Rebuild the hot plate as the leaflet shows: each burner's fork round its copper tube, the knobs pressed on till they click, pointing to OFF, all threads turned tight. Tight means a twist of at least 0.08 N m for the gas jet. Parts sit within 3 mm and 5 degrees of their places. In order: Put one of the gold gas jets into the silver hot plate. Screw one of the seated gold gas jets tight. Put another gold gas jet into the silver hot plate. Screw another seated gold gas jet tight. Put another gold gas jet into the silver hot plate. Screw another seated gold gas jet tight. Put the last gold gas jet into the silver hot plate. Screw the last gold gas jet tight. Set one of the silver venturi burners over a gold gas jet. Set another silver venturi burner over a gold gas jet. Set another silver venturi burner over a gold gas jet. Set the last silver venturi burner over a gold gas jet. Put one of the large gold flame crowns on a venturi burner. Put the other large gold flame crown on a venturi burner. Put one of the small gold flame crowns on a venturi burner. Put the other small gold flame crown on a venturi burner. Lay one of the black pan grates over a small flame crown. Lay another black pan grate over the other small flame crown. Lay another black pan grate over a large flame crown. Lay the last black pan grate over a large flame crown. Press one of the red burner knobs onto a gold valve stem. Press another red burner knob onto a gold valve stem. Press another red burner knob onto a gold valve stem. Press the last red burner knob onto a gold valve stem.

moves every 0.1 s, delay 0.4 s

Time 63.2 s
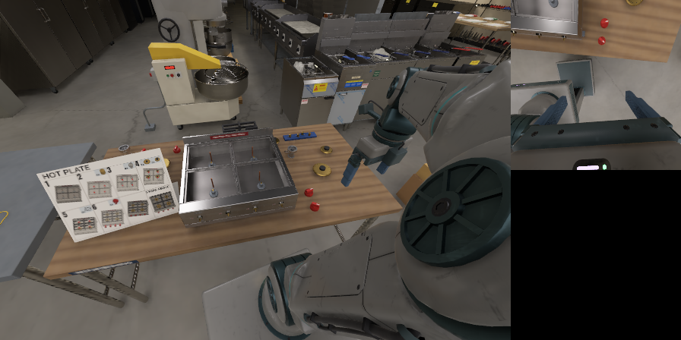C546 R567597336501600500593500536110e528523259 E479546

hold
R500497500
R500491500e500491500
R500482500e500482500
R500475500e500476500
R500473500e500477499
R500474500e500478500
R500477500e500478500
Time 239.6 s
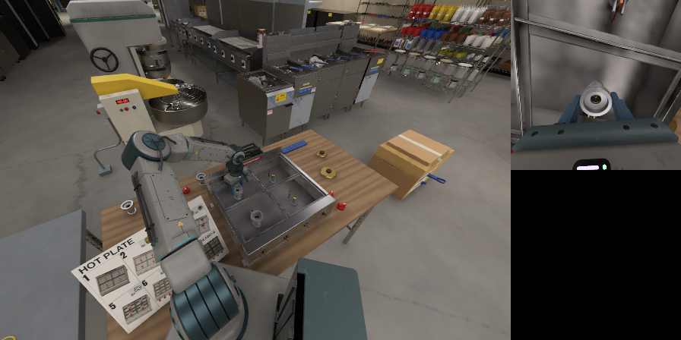C544 R474687405499600499435499424073e423581352 E422544

R500485500
R500475500
R500467500
R500463500
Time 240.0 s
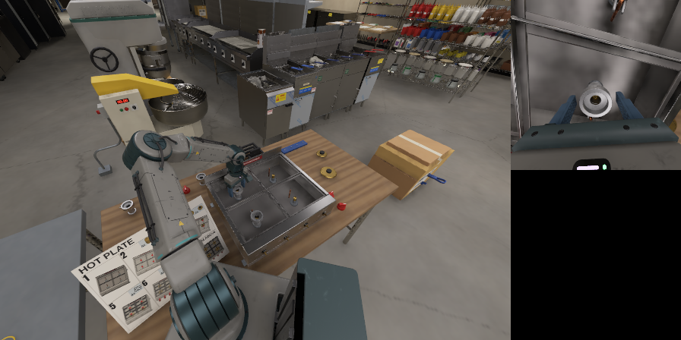C544 R474687405499600499435499424074e423581351 E422544

R499464500
R499477500
R500491500
hold
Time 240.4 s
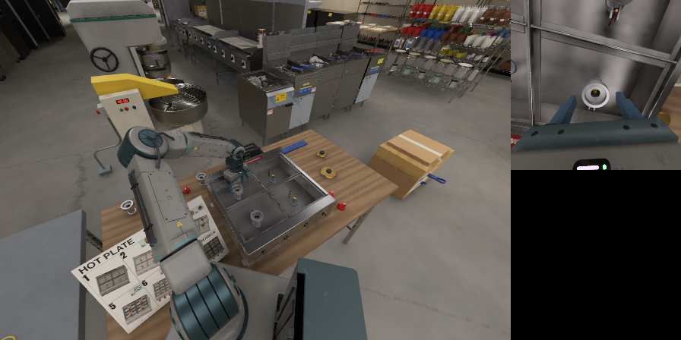C544 R474676405499600499435499424074e423574347 E422544

hold
hold
R495489503500486499500e498495496
R489479507501471499500e499489492
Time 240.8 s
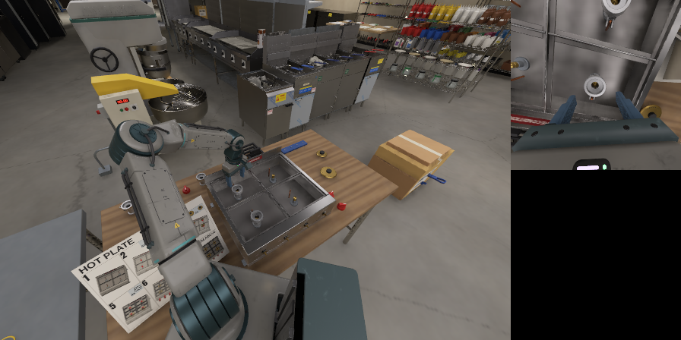C544 R474669405499600499435499424074e424570345 E422544

R483480511501461499500
R482490512501459499500
R481496514500459499500
R480497514500459499500
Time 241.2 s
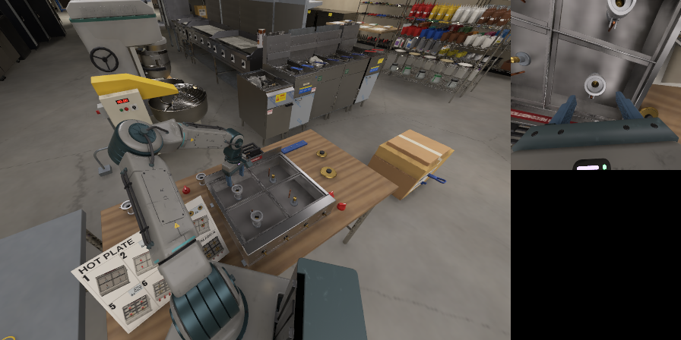C544 R472665407500600499450499413074e423568344 E422544

R479498513500459499500
R479499513500459500500
R479499514500459500500
R480498514500459500500e503501503
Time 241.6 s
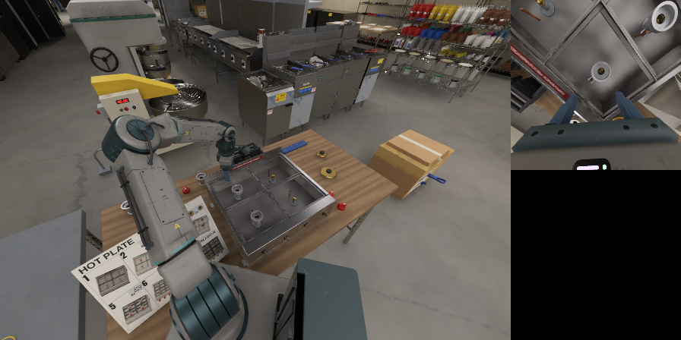C544 R465662412501600500505500400074e424565343 E422544

R480499514500459500500
R479500514500459499500
R479500514500459500500
R479499514500459500500
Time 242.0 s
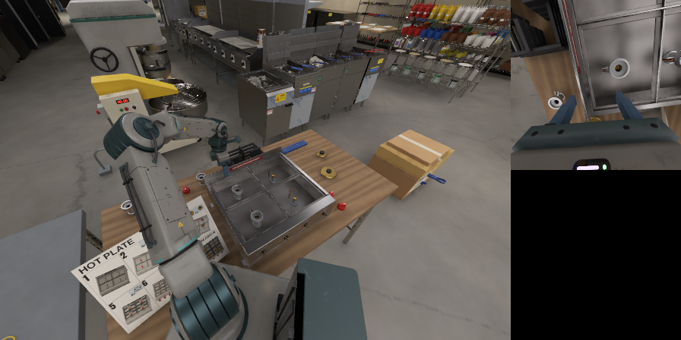C544 R456661418502600500559499419074e426565343 E422544

R480499514499459500500
R479500514499459500500
R479501513500459500500
R479501513500459500500
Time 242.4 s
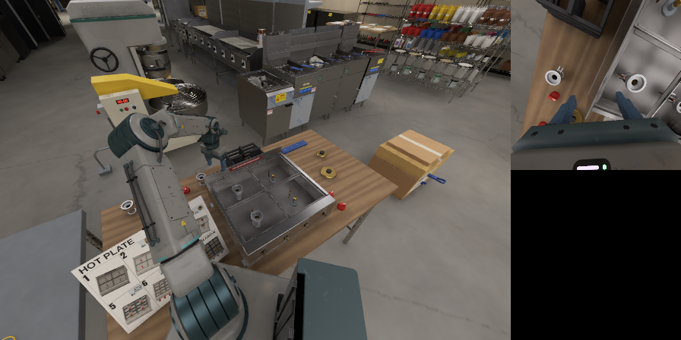C544 R448661423502600500593498465074e428566345 E422544

R479501513500460500500e502510508
R479502514499460500500e502513509
R480503513499459500500e504513509
R481503513499459501500e505513510
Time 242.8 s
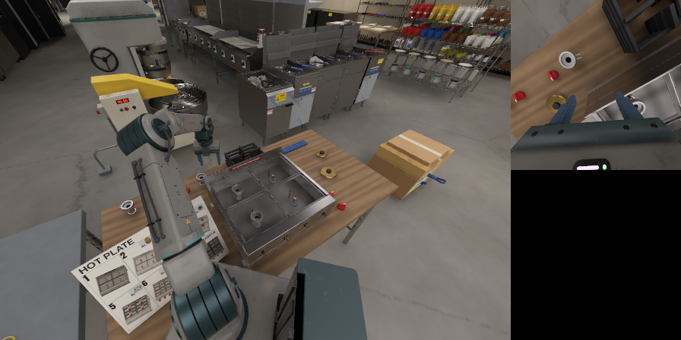C544 R440662429503600500598497521074e431568348 E422544

R480504513500459501500e505514510
R480505513500459501500e504516511
R480507513500459500500e504519511
R481508513500460501500
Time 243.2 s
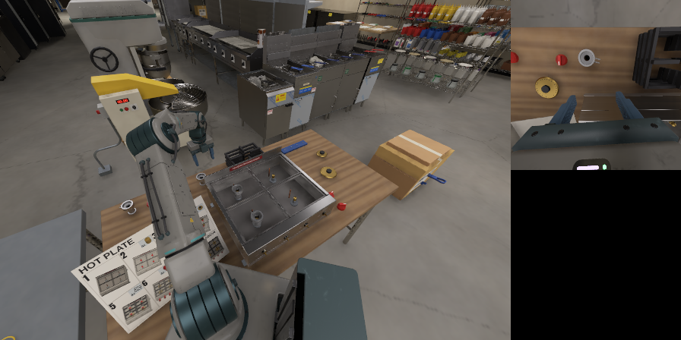C544 R431662435502600500571498571074e432573352 E422544

R482513512500460501500
R484518511500460501500
R487531509500462501500
R491544506500466501500
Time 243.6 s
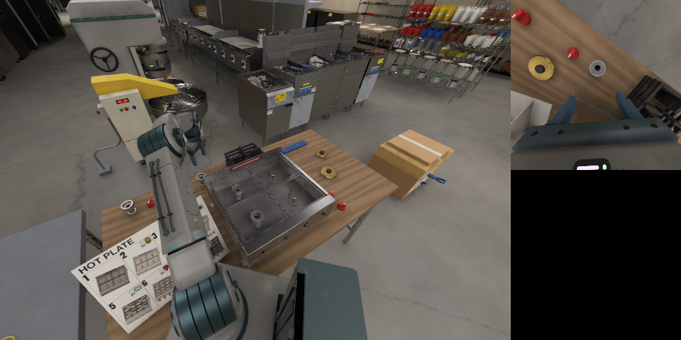C544 R424665440502600500521500598074e434580357 E422544

R496551503500475501500
R499547501501484501500
R500530500501492500500
hold
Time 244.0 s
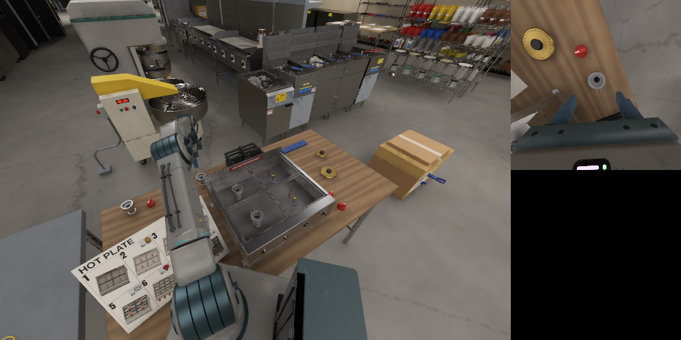C544 R418677444501600499469501595074e436593362 E422544

hold
hold
hold
R501510499500507501500
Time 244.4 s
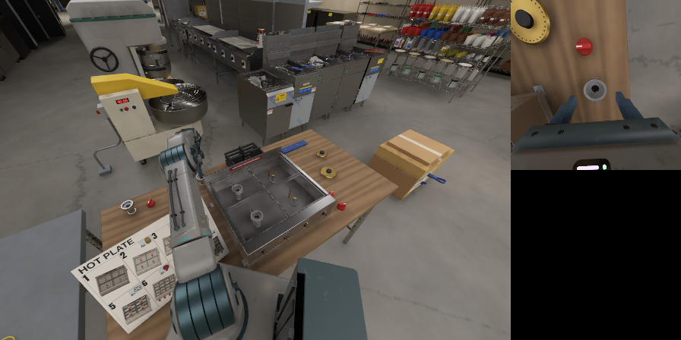C544 R418690444501600500455500589074e436600363 E422544

R503520498500514501500
R503526498500514500500
R502522500500509500500
R501519500
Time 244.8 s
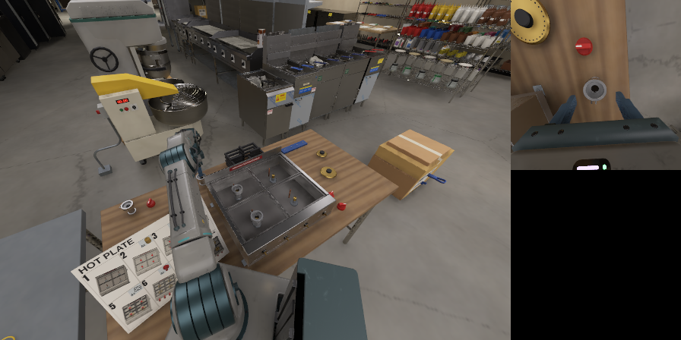C544 R418690444501600500455500589074e436600363 E422544

R501517500
R500513499
R500509500
hold
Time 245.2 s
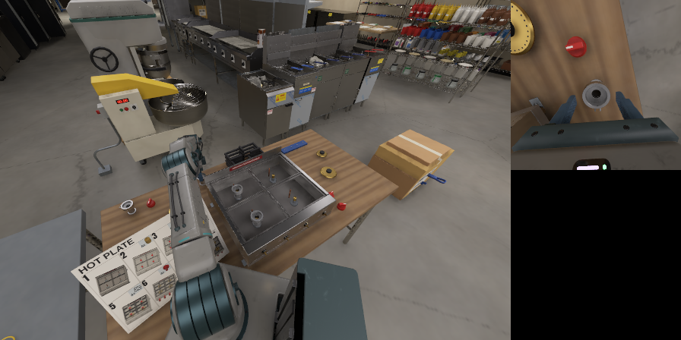C544 R419700444500600500470500596074e436606364 E422544

hold
hold
R499500499500501500460
R500500499500501500460
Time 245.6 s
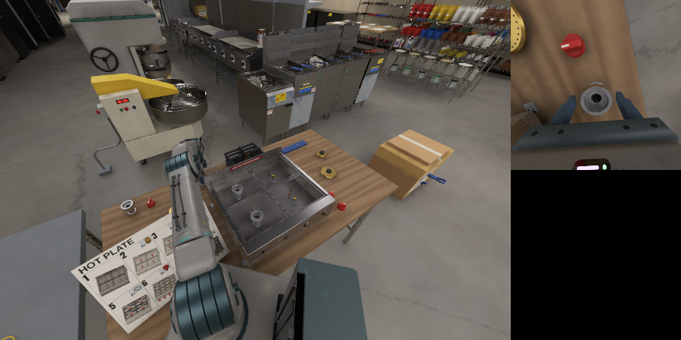C544 R419704443500600500470500595074e436610365 E422544

R500500500500500500460
R500500500500500500490
R500500500500500500490
R500500500500500500490
hold
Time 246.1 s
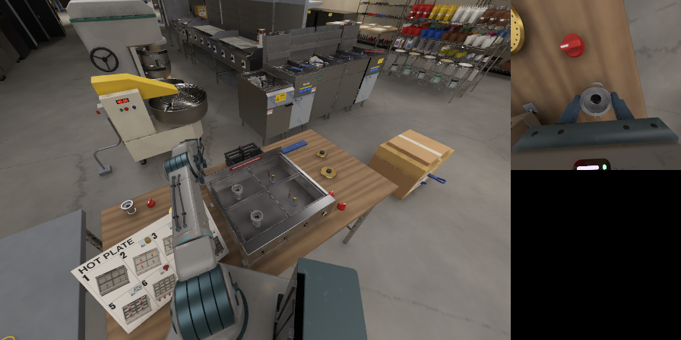C544 R419704443500600500471500596055e436609365 E422544

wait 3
R500479500500503500500
R500457500500508500500
R500437500500513500500
R501433499500516500500e495459491
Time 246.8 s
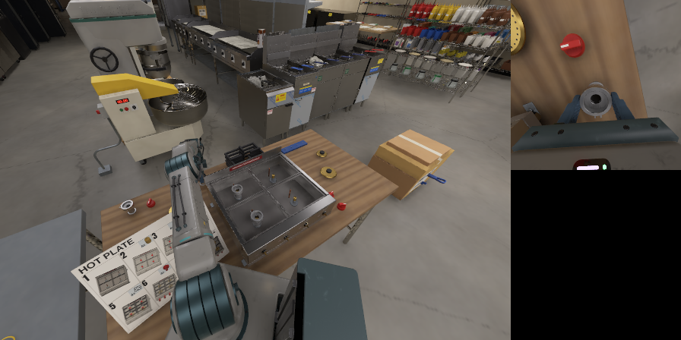C544 R419704443500600500471500596055e436610365 E422544

R502431500499520500500
R505433499499524500500
R515442498499531500500
R524452498499537500500
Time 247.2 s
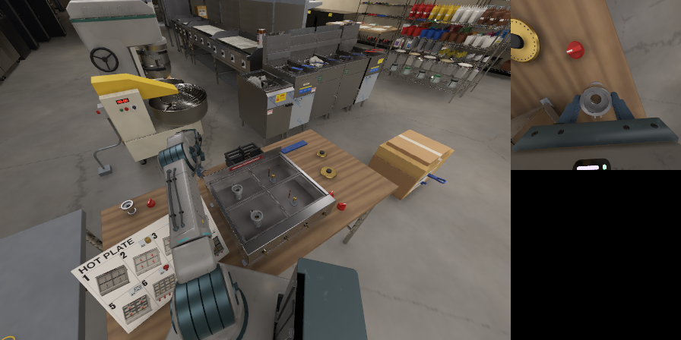C544 R419683443500600500486500599055e435595362 E422544

R530464497499541500500
R533472498499542499500
R535480498499543499500
R537485498499543499500
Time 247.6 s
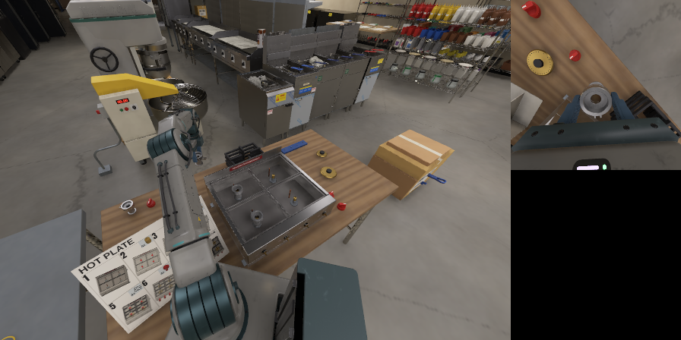C544 R424660443499600500528500596055e437581358 E422544

R537488497500542500500
R537490497500542500500
R537492497499542500500e505495499
R538495497499542500500
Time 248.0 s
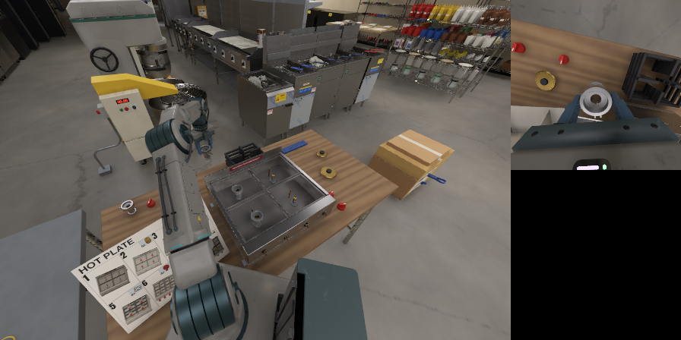C544 R438651442500600499577500564055e440574356 E422544

R539497497499541499500
R539497497500541499500
R540497497499542499500
R539498497500542500500
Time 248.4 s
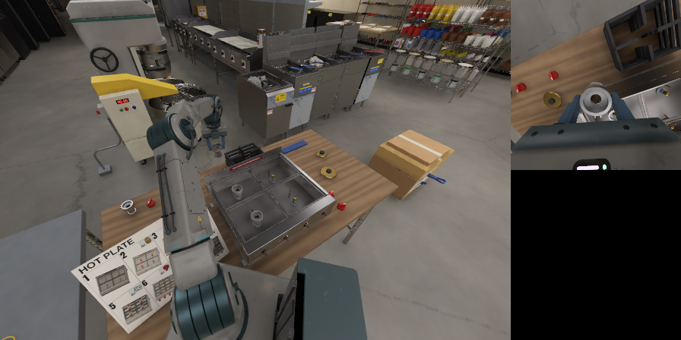C544 R453648440499600499599501511055e443571355 E422544

R539499497500541500500
R540500497500541500500
R540501497499542500500
R539501498499542500500
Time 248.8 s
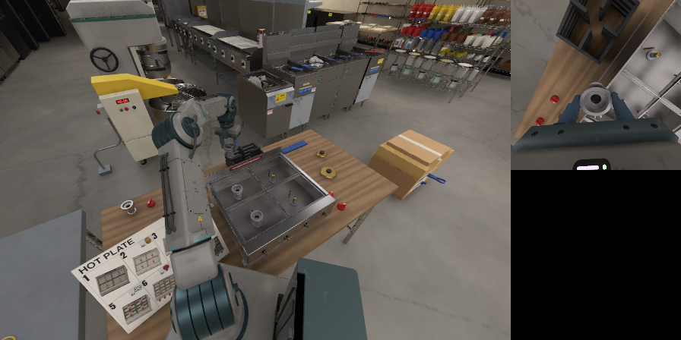C544 R469647439500600499589500454055e447570356 E422544

R539501498500541499500
R539502497500541499500e511510507
R539503497500541499500
R539504498500541500500
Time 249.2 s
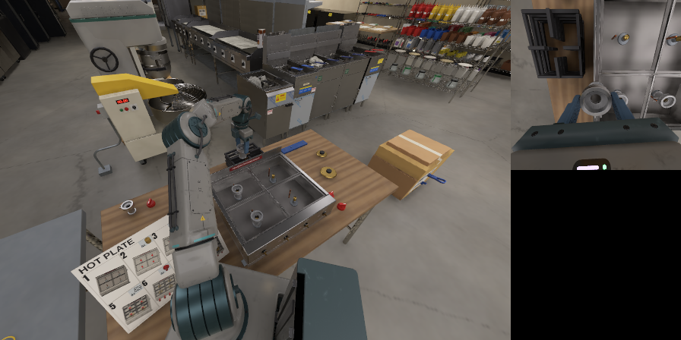C544 R485647438500600499549499413055e452572358 E422544

R539505497500541500500
R538507497500541500500
R537509497500541499500
R535514498501541499500
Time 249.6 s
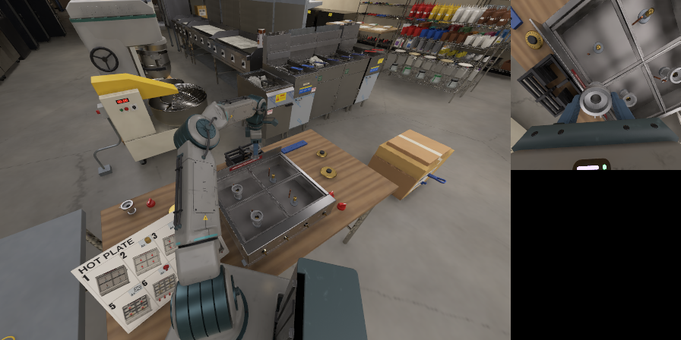C544 R501648437501600499493499400055e458576361 E422544

R530526497501538499500
R522539498500533500500e509527510
R512549499500524500500e503531511
R505549500500514500500
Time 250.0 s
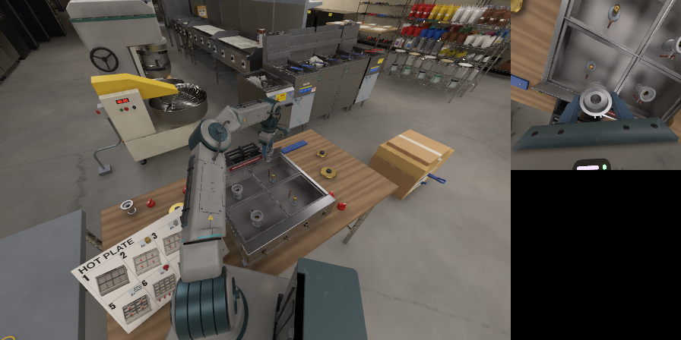C544 R516652435501600500440500420055e465581364 E422544

R500531500501506500500
R500512499
hold
hold
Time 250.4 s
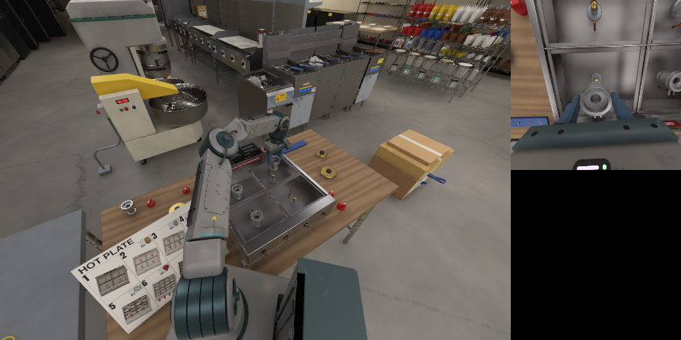C544 R522670435501600500416501446055e467592367 E422544

hold
R499505499499501499500
R498511497499502499500
R498516497499502499500
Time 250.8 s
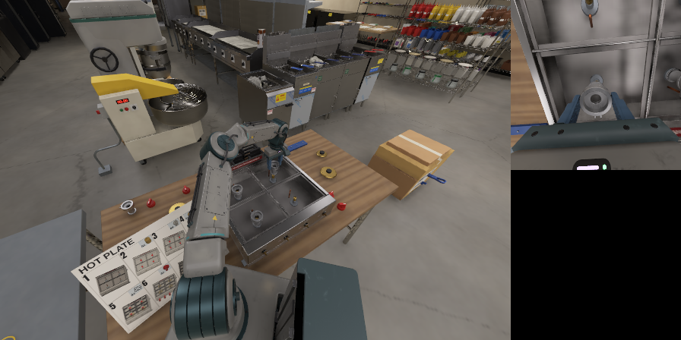C544 R522673435501600500415501447055e467593368 E422544

R499517498
R500517499
R500517500
R500514500
R500511500
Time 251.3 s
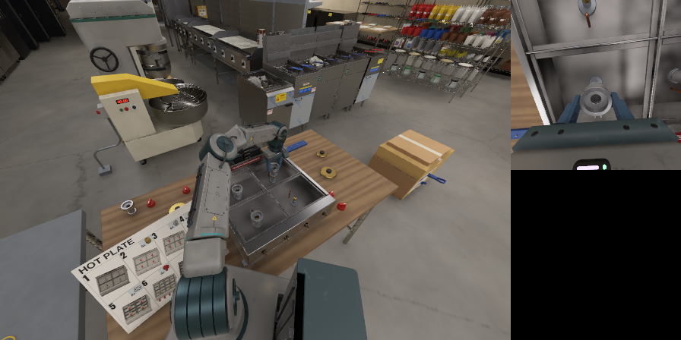C544 R521678434502600499414501449055e466596369 E422544

R500510500
R500508500
R500505500
hold
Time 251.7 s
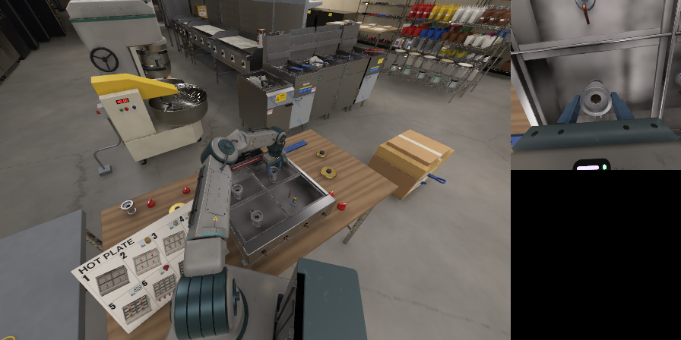C544 R521684434502600499414501449055e467599369 E422544

hold
R500501499500500500518
hold
hold
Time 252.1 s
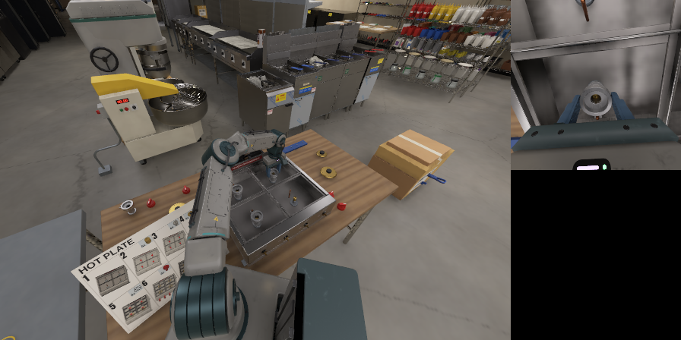C544 R521687434502600499414501449055e467600370 E422544

hold
R500496500
R500490500
R500480500
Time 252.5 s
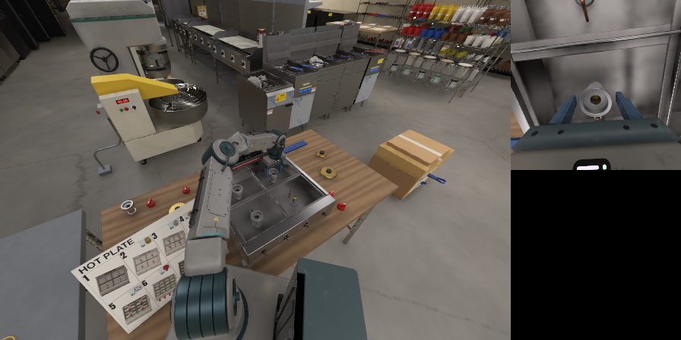C544 R521687434502600499414501449073e467600370 E422544

R499470500
R500464500
R500462500
R500470500
R499484500
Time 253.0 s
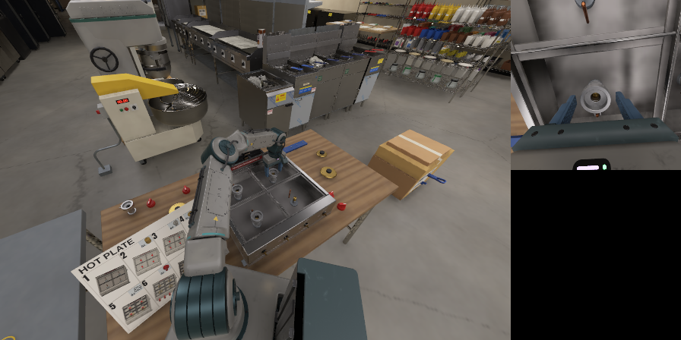C544 R521682434502600499414501449073e466596369 E422544

hold
R500500500
hold
R497498499e494502500
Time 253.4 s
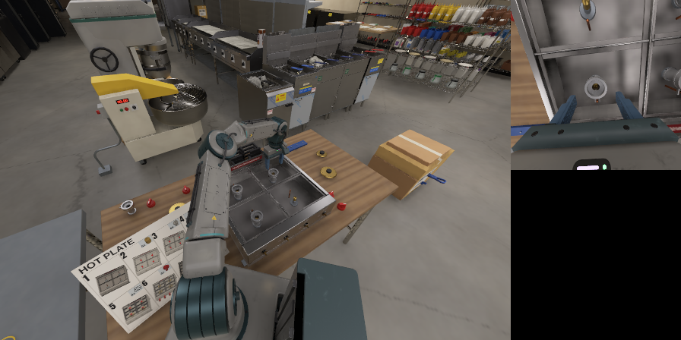C544 R521669434502600499414502449073e466590367 E422544

R482489496500497500500e482492497
R464480492500494500500
R447480489500492500500
R439489486499491500500
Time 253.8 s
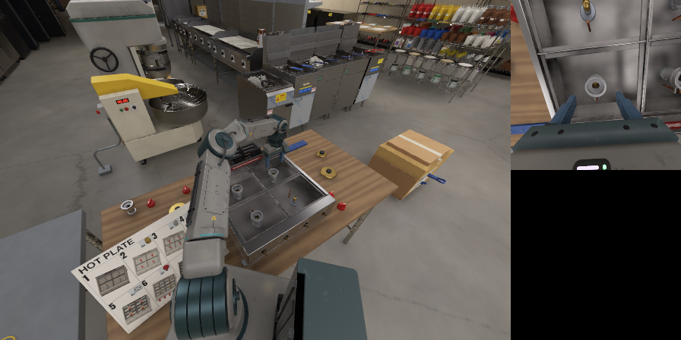C544 R521668434502600499414501449073e466590367 E422544

R435496486499490500500
R435498485499490500500
R434498485500490500500e455486477
R434499485500490501500e457489476
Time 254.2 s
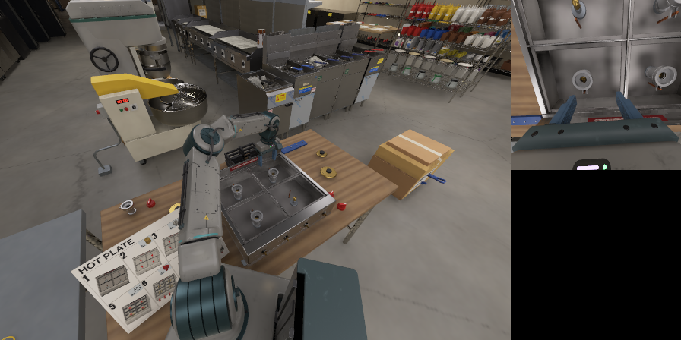C544 R506662431502600499418501442073e450581362 E422544

R434499485500491501500
R435499485499491501500
R435499485499491500500
R435500485499490500500
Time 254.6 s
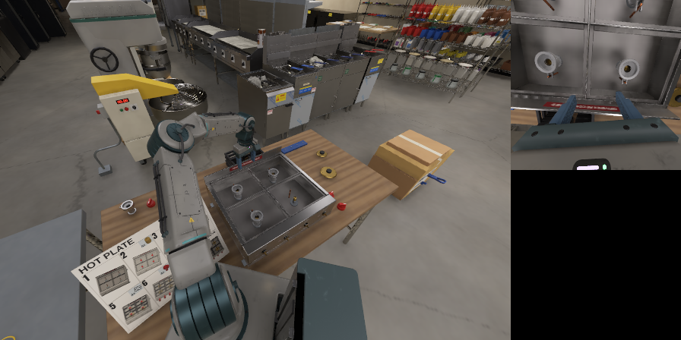C544 R479661425502600500427501431073e432575353 E422544

R434500485500490500500
R434500485500490501500e471499474
R434500485500491501500
R435500486500491500500
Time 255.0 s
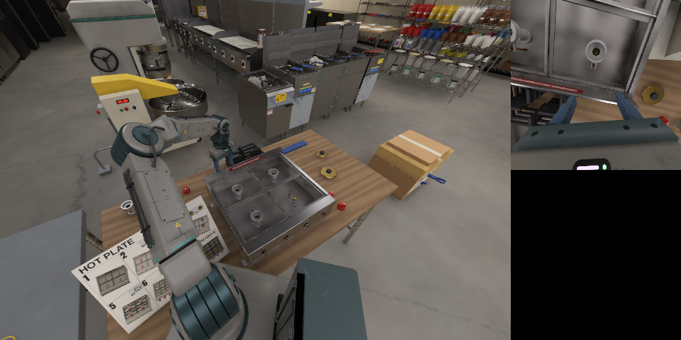C544 R453661420502600499437500423073e418572343 E422544

R435500485500491500500
R435500485500490500500
R435500485499490501500
R434500486499490501500
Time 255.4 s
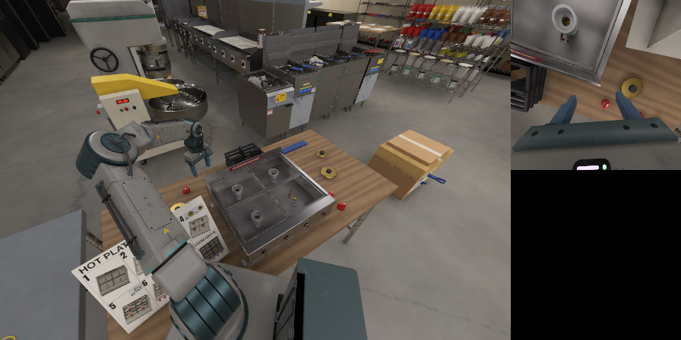C544 R427661414501600500448500415073e407571332 E422544

R435501486500491501500e482513485
R435502485500491500500
R435503484500490500500
R435504486500490501500
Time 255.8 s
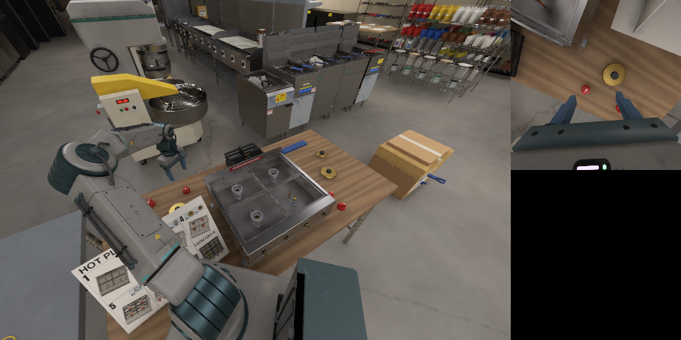C544 R400661409501600499460500408073e400574325 E422544

R435505486500490501500
R436507486500491501500
R436511485500490501500
R439516486500491501500
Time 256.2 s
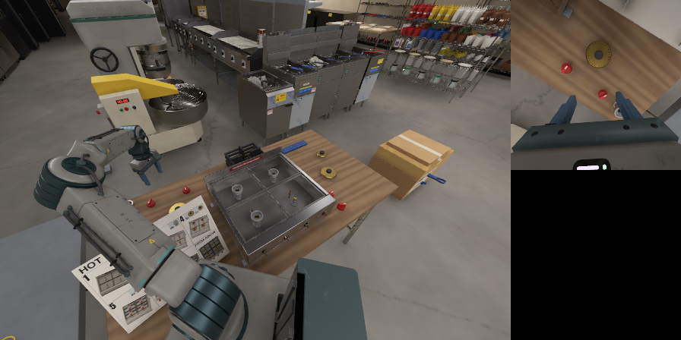C544 R374662403501600499473500404073e394580321 E422544

R451530489500492501500
R465544493500493501500
R482552497
R494550500500498501500
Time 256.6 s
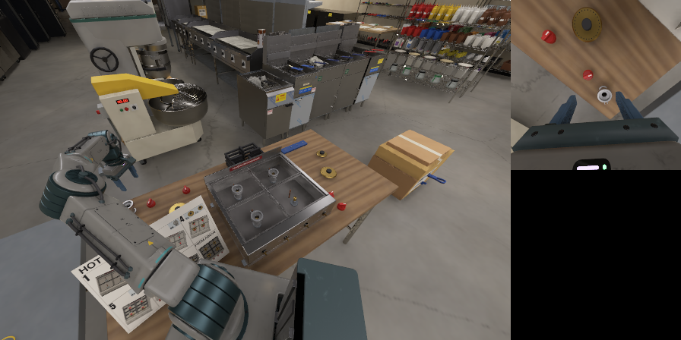C544 R348665398501600499486500401073e390593324 E422544

R500533501
hold
hold
hold
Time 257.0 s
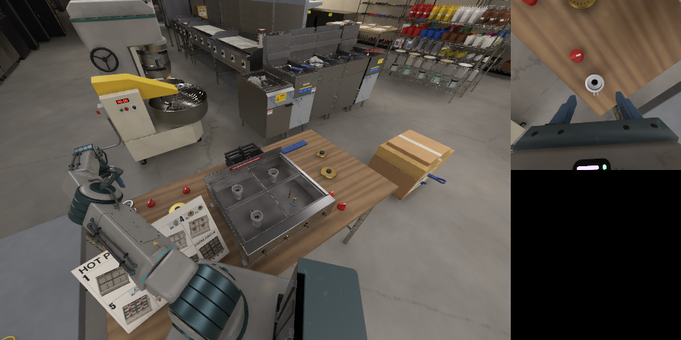C544 R335683395501600499494499400073e391610329 E422544

hold
R501511501
R501521502501499499500
R502528502
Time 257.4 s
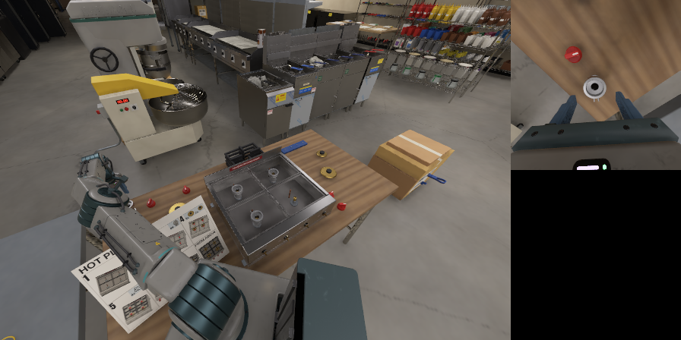C544 R335688395500600499494499400073e390612329 E422544

R500525502
R500522500
R500519500
R500514501
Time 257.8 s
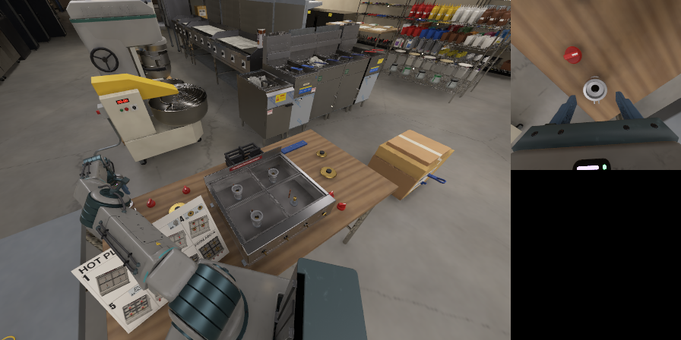C544 R335694396501600500495500400073e391617330 E422544

R500510500
hold
hold
hold
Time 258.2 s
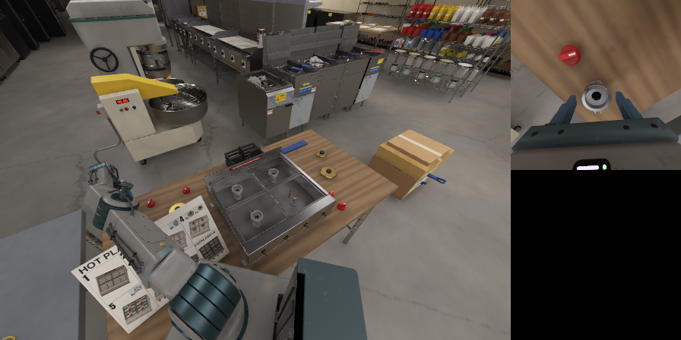C544 R336702396501600500495500400073e393624333 E422544

R500500500500500500460
R500500500500500500460
R501500500500500500460
R501500501500500500490
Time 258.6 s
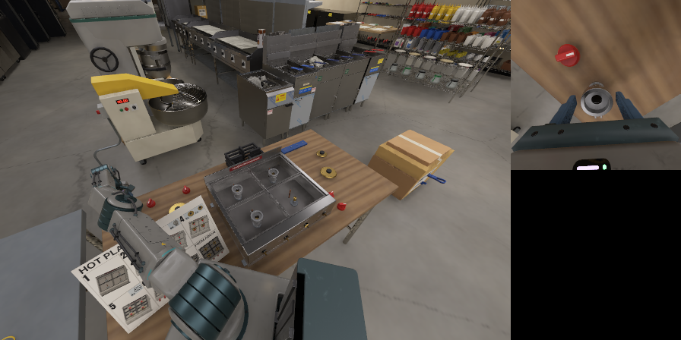C544 R336704396501600500495500400073e394625333 E422544

R500500500500500500490
R500500500500500500490
hold
hold
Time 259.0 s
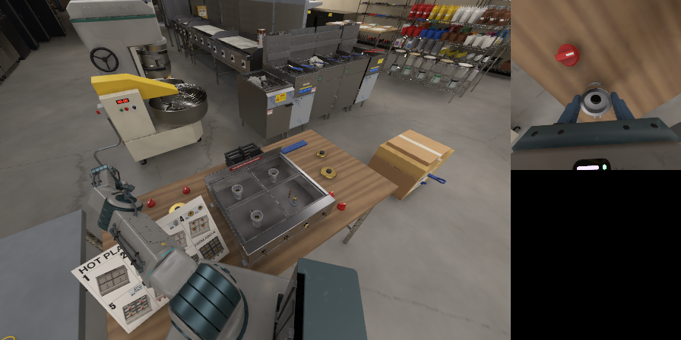C544 R336704396501600500495500400055e394624333 E422544

hold
hold
R500478500
R500456500500501500500e489465486
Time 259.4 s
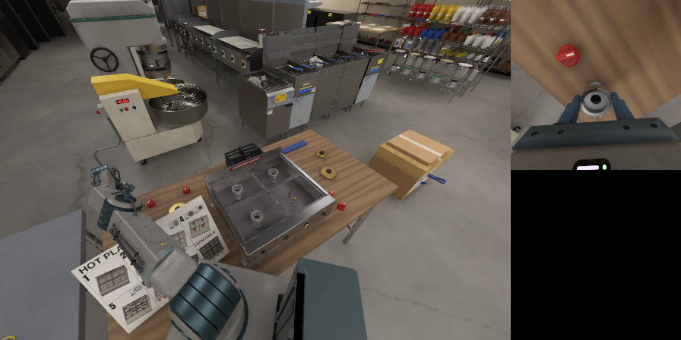C544 R336704396501600500495500400055e394624333 E422544

R499436499501503501500
R503434499501504500500
R510434501501506500500
R521439501500509500500
R538452500501512500500
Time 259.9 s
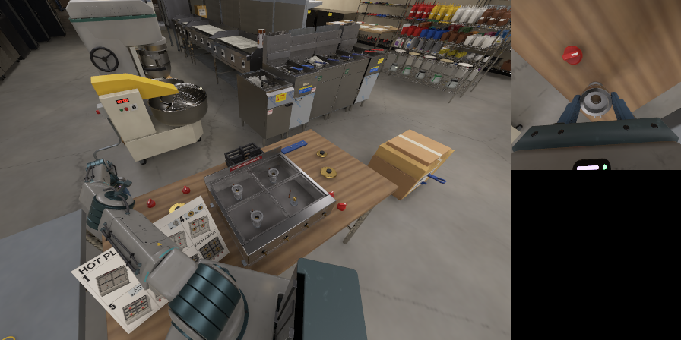C544 R336690396500600501494501400055e390613329 E422544

R553468500501514499500e500451472
R563484500501514499500e502460475
R567494502501514499500
R569499502500514499500
